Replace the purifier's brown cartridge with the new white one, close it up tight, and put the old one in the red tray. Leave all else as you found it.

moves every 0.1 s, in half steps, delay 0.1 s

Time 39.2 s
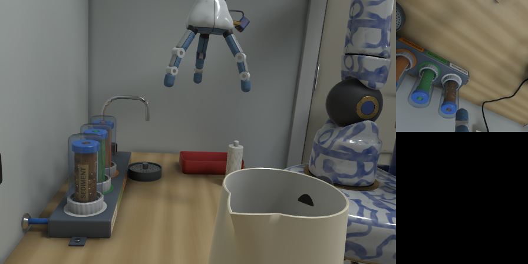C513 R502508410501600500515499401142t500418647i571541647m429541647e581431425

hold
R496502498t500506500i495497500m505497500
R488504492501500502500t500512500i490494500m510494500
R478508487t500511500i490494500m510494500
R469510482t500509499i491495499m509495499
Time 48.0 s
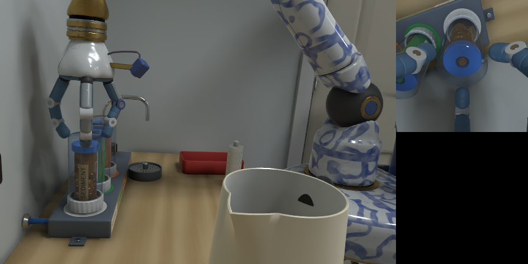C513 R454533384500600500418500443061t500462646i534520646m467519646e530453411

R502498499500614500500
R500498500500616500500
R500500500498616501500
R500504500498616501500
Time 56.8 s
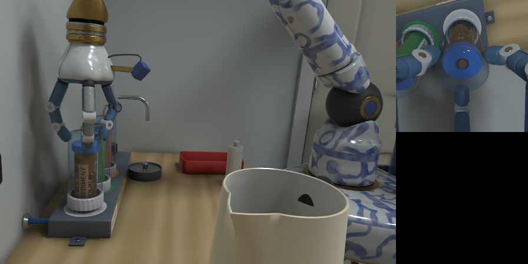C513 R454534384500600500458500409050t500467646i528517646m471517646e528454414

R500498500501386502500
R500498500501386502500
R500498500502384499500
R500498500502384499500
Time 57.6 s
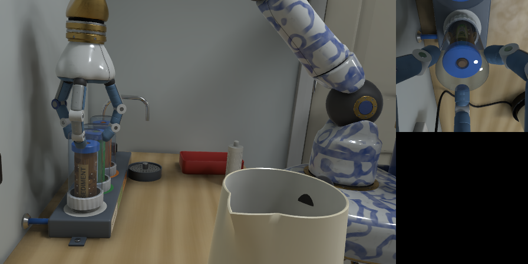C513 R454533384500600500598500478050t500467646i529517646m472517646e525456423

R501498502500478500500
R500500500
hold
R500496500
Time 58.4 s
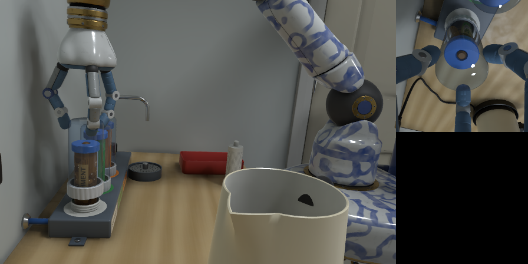C513 R454524384500600500600500497050t500467647i529515646m472519646e526455423

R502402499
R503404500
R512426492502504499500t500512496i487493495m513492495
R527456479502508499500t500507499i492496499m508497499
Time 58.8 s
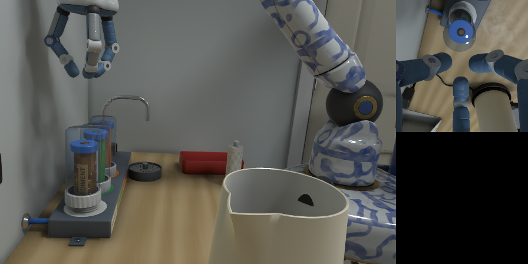C513 R456504383500600500600500496015t500482642i513507640m487506640e528454420

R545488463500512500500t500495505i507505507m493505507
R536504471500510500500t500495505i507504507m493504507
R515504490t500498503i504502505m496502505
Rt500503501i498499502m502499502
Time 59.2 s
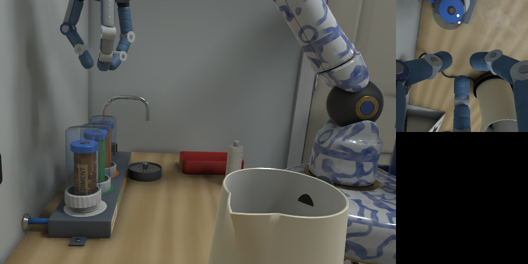C513 R462503378500600500599500490023t500480646i517509646m483509646e532450419

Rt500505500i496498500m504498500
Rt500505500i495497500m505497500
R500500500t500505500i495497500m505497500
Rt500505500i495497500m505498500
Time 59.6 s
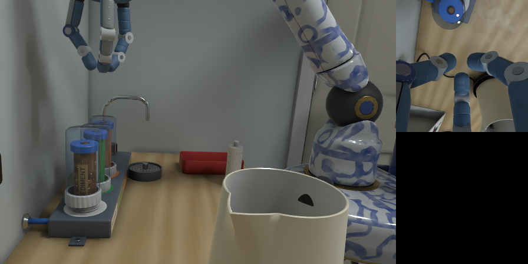C513 R462503378500600500599500490011t500486647i512507647m488507647e532450419

Rt500505500i495497500m505497500
Rt500505500i495497500m505497500
Rt500501500i499500500m501500500
R497504503500502500500t500492500i507504499m493504499
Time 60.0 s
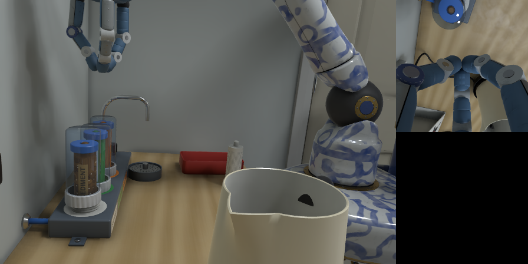C513 R462503378500600500599500490001t500491647i507504647m493504647e532450419

R494510505500506500500t500486500i512507499m488507499
R492514507500508500500t500483500i516509500m484509500
R492516507500510500500t500483500i517510500m483510500
R491516508500510500500t500483500i517510500m483510500
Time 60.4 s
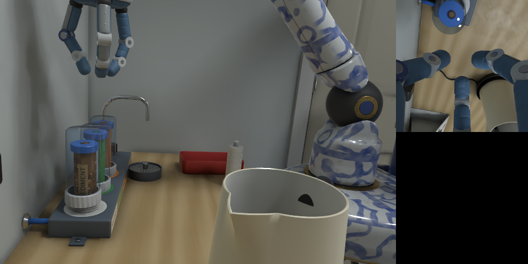C513 R461506379500600500599500484037t500472647i523513647m477513647e531451419

R491516508500508500500t500483500i516510500m484509500
R492514507500508500500t500487500i512507500m488507500
R491514505498508501500
R490514506498508501500
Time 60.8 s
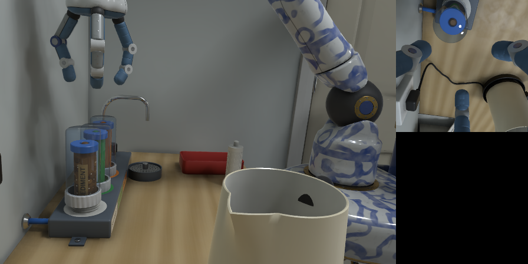C513 R458509380500600500597500477073t500455647i538522647m461522647e530452420

R492514507500508500500
R492516507500510500500
R492516507500510500500
R492516507500508500500
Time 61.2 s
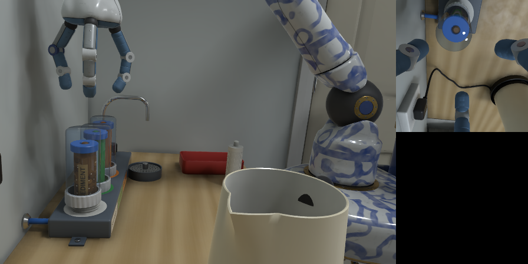C513 R457513382500600500596500471076t500454647i539523646m460523646e529453420

R494516505500508500500
R494516505500508500500
R494516505500508500500
R495518504500508500500
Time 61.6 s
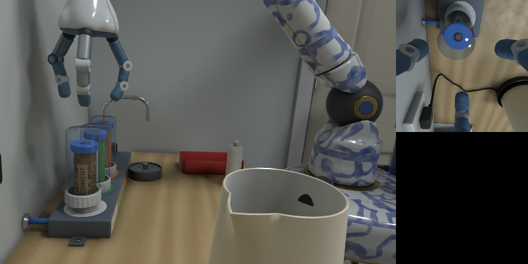C513 R455517383500600500594500465076t500454647i539523646m460523646e528453420

R497518503500508500500
R497516503500510500500
R498516501500510500500
R498518501500508500500
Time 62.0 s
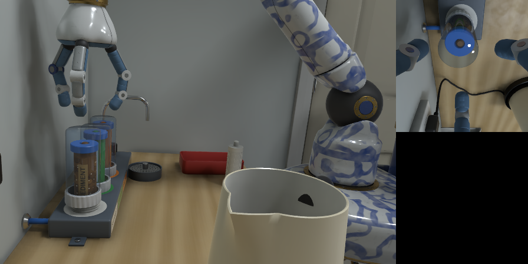C513 R455521384501600500591500458076t500454647i539523646m460523646e527454420

R498518501500508500500
R500520500500508500500
R500518500498508501500
R500512500498506501500
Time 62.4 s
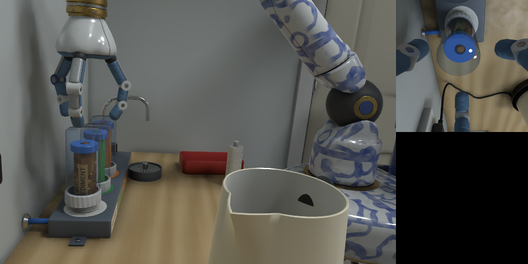C513 R454525384500600500588500452076t500454647i539523646m460523646e527454421

hold
hold
R499506498t500501500i499499500m501499500
R496516498t500505500i496497500m504497500
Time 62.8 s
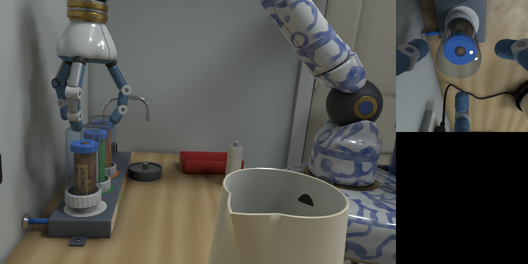C513 R454526384500600500588500452075t500454647i539523646m460523646e527454421

R496524498
R499526498t500505500i496498500m504498500
R500522500t500505500i496498500m504498500
R500516500t500505500i496498500m504498500
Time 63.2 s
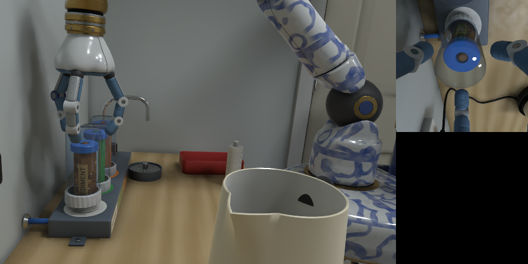C513 R454532383500600500588500452064t500460647i535520647m465520647e525456421

Rt500506500i496498500m504498500
Rt500506500i496498500m504498500
Rt500506500i496498500m504498500
Rt500501500i496498500m500499500
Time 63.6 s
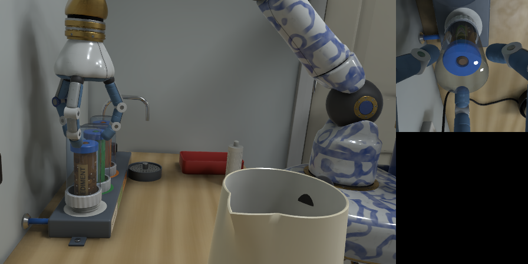C513 R454533383500600500588500452054t500467647i530517647m469519647e525456421

Ri496498500
Rt500505499i496497499m505496499
Rt500513496i489494496m515492496
R500496500t500519494i482489493m522488492
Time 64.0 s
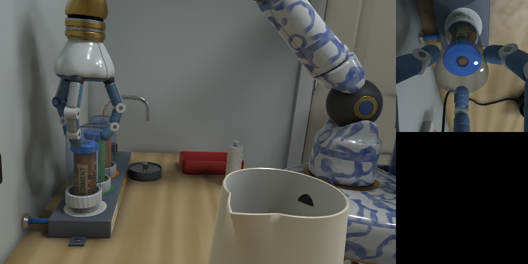C513 R454533383500600500588500452051t500468647i528517647m469518647e525456421

R500490500t500519493i480488491m522487491
hold
hold
Rt500517494
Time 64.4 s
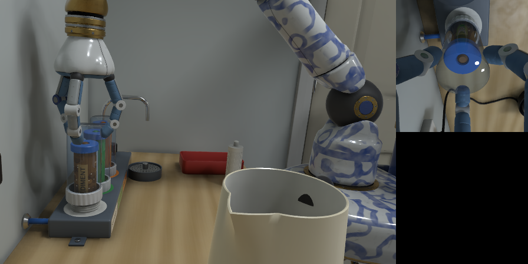C513 R454531383500600500588500452050t500469647i528516646m470518647e526456421

hold
R501496502
R501482502
R500462500
R500434500
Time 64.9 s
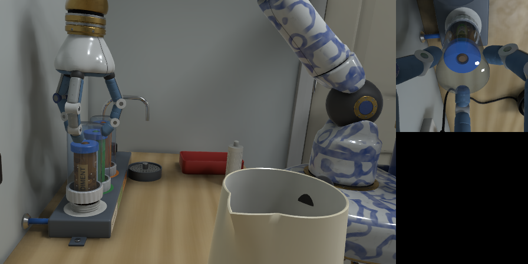C513 R454529383500600500588500452050t500469647i528516646m470518647e526455421

R502414499
R502404499
R503408497
R515432490
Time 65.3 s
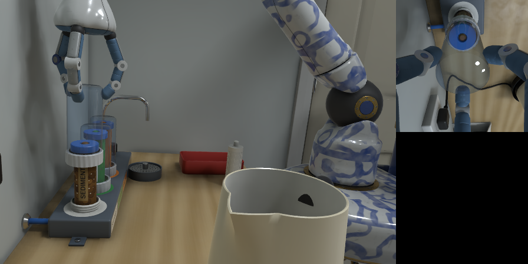C513 R454509383500600499588500452050t500469647i528516646m470518647e528454418

R531460478
R552492462503498500500
R564522452502496499500
R560552456500494500500
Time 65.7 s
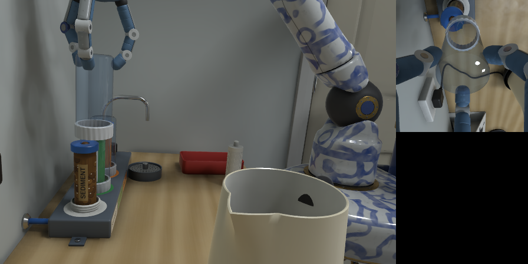C513 R463503377500600501588500453050t500469647i528516646m470518647e534448417

R546576465
R539586471499496498500
R536590474499494498500
R534592475
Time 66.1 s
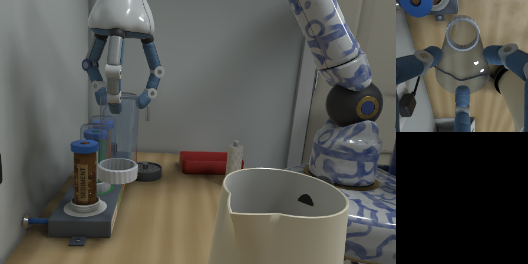C513 R473521369500600500590500456050t500469647i528516646m470518647e538446417

R530590477500496500500
R522582483500496500500
R515568490498496501500
R507544496
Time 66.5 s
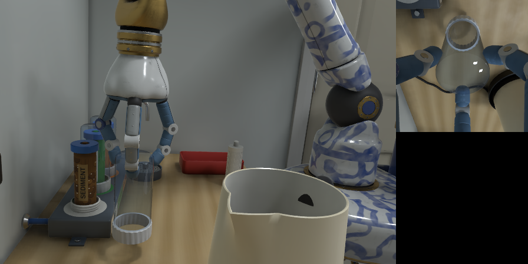C513 R479540364500600501591500459050t500469647i528516646m470518647e535448415

R502522499
R500508500
Ri480489492m521486491
hold
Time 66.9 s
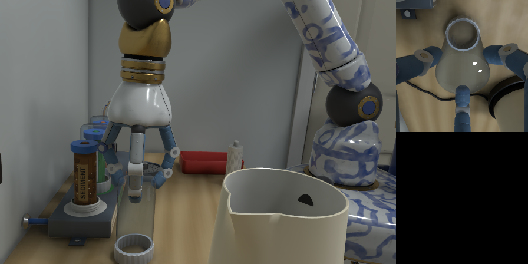C513 R479545364500600500591500459050t500469647i528516646m470518646e535449414

hold
Rt500509498i489495497m511493497
R500498500t500499500i500499500m501500500
Ri501500500m499501500
R500498500t500499500i501501500m499501500
R500494500t500499500i501501500m499501500
R500488500t500498500i502501500m498501500
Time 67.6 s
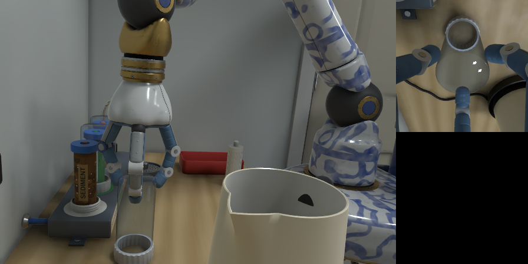C513 R479544364500600500591500459055t500466647i530518647m468520647e535448415

R500472500t500491500i507504500m493503500
R497456503t500489500i508505500m492504500
R485448513500508500500m495502500
R467450526500518500500
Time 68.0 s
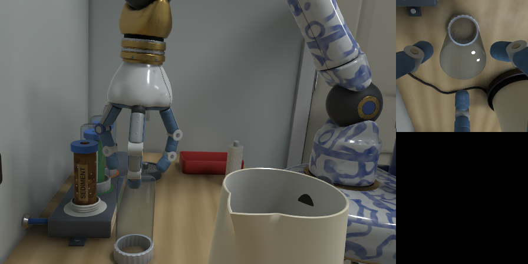C513 R478535365499600500590501457072t500456647i537522647m461523647e537447416

R448462540500528497500
R434474552500534497500
R427482559500538500500
R430486556500538503500
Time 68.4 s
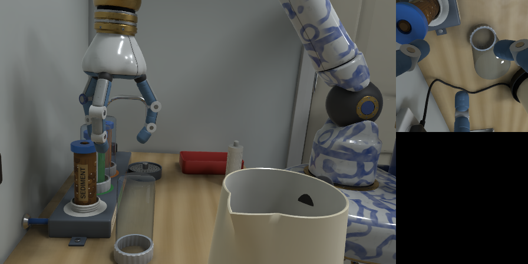C513 R464529376501600500577499436074t500455647i538522647m461523647e532450418

R440494547501538502500
R457500535500536500500
R478500517500522500500
R494500505
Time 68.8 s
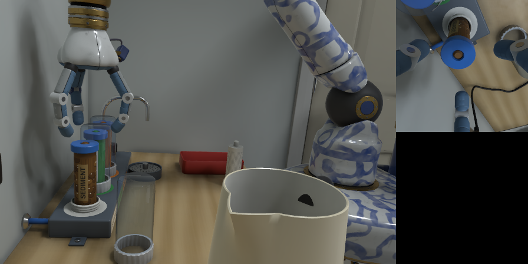C513 R455528384501600500559499419074t500455647i538522647m461523647e527454418

hold
hold
R500510500t500503500i498498500m503499500
R500520497t500506500i496497500m505497500
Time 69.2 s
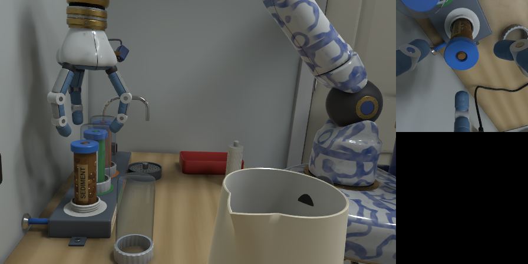C513 R454529384500600500559500419073t500455647i538522647m461522647e527454418

R497532497i496497500
R499542498t500506500i496498500m505497500
R500544500t500506500i495498500m505497500
R500540500t500506500i495498500m505497500
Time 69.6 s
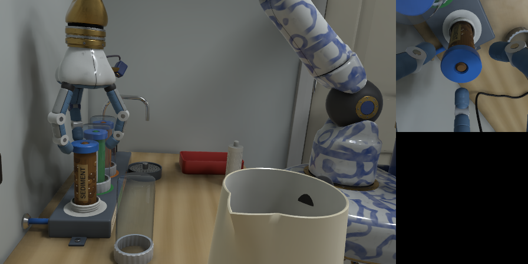C513 R454538383501600500559500419059t500463647i533519647m467519647e526456418

R500530500t500506500i495497500m505497500
R500518500t500506500i496497500m505497500
Rt500506500i496497500m505497500
Rt500506500i496497500m505497500
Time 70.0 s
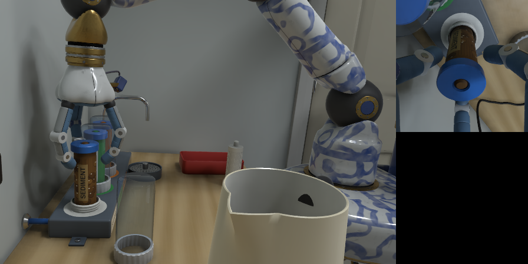C513 R454542383500600500559500419045t500471647i528516647m473515647e525457418

Rt500506500i495497500m505497500
R500500500t500506500i495498500m505497500
Rt500501500i495498500m505497500
Rt500500499i495497500m505497500
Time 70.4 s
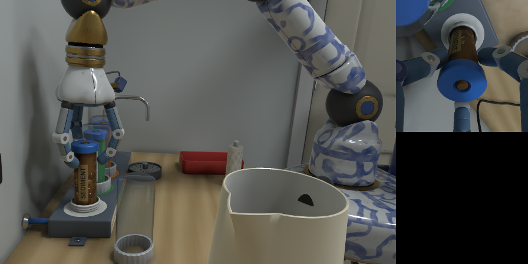C513 R454542384500600500559500419034t500476648i522513647m479512647e525457418

Ri498499500m501500499
Rt500518493i483490492m518490491
Rt500533483i466481476m534480475
Rt500536479i462478469m539478468
R500496500t500530483i466479474m534480474
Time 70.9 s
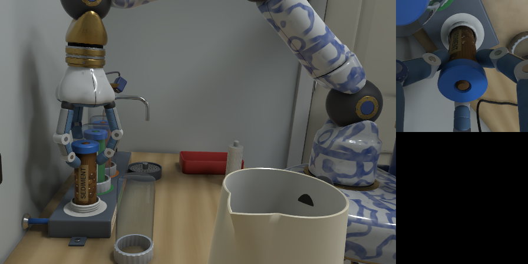C513 R454543383500600500559500419029t500479646i520513646m481511646e524457418

R502484499
R502468499t500531481i464477471m536478471
R500450500t500534478i460476465m539477466
R503442500t500537474i458474460m542475460
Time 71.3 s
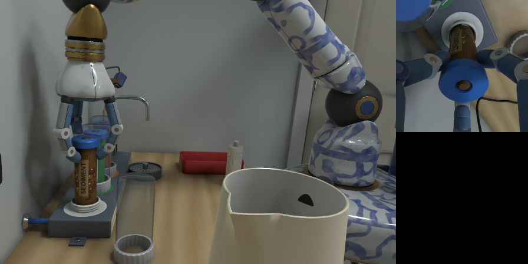C513 R454538383500600500559500419029t500479646i520513646m481511646e526456418

R514446504t500538473i457473457m543475458
R528464508i457473458
R553494515t500537474m543475459
R579522521
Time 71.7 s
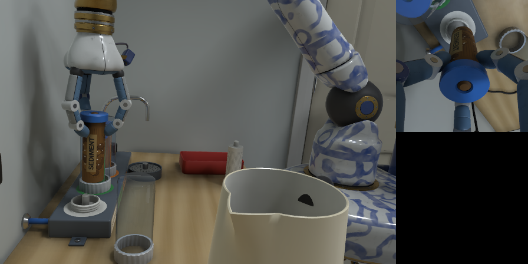C513 R461530385500600500559500419028t500479646i520513646m482511646e533449420

R593536525
R595542523
R593544525
R592546523
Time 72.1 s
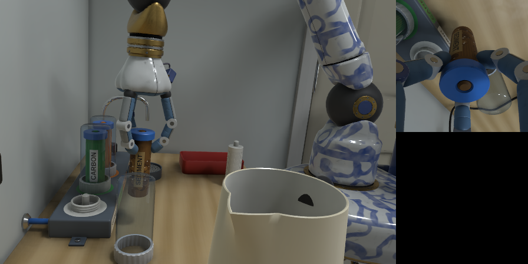C513 R481539390500600500559500419028t500479646i520513646m482511646e547440424

R575552519
R552554513
R526542509t500537475i457472457
R510524502
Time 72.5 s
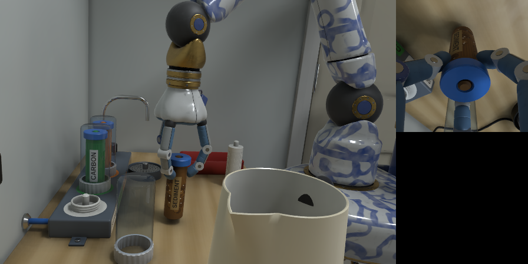C513 R494550393500600500559500419028t500479646i520513646m482511646e551438424

R502512499
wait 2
R500502500t500523488i472481481m528484482
Rt500502499i497498499m503498499
Rt500499500i500500501m499500500
R498500501t500499500i500501500m499500500
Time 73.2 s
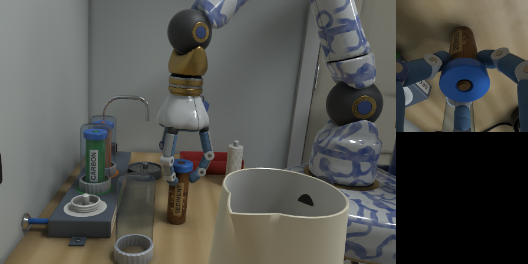C513 R494551393500600500559500419031t500477646i521513647m480512646e551438424

R498496501t500499500i501501500m499501500
R500488500t500499499i501501499
R500466500t500492500i506503499m493504500
R501446502t500485500i512505499m488507500
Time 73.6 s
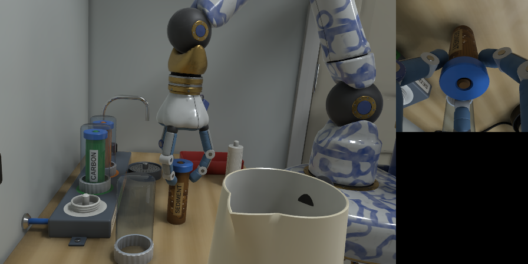C513 R494549393500600500559500419036t500475646i523515647m479513646e553437424

R509442511i511505500m488507500
R517448525i507503500
R533470553
R550490578
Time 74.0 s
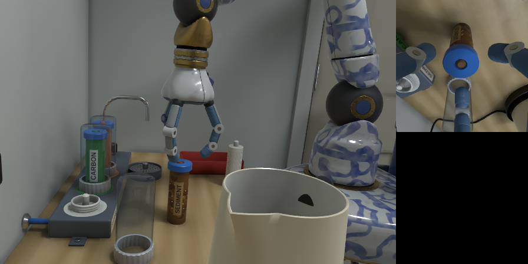C513 R497537397500600500559500419062t500461646i534520646m466520647e565433425

R558500588
R559506589
R559508592
R558506590
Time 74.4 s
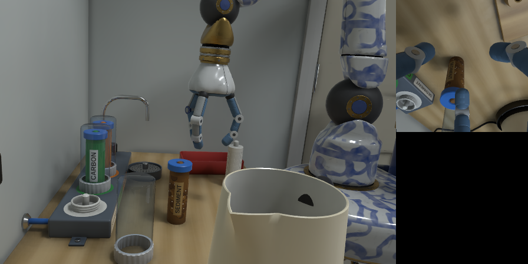C513 R509538417499600499559500419063t500460646i534520646m466520646e581431424

R556506589
R558508588
R549506574
R536504556
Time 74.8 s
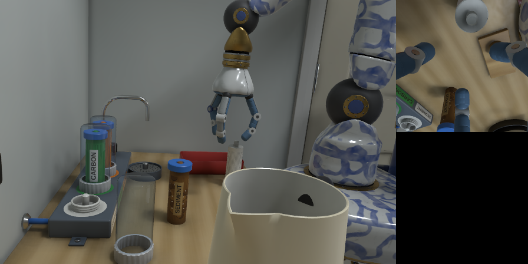C513 R522539436499600499559499419063t500460646i534520646m466520646e590431422

R519502531
hold
hold
R498500501
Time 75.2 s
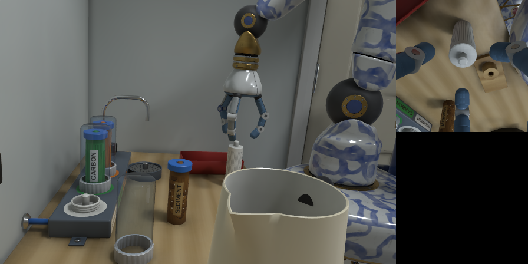C513 R526539441500600499559500419063t500460646i534520646m466520646e591431422

Rt500502500i498499500m502499500
R499508498t500504500i496497500m504497500
R500516497
R502524496t500504500i496498500m504497500
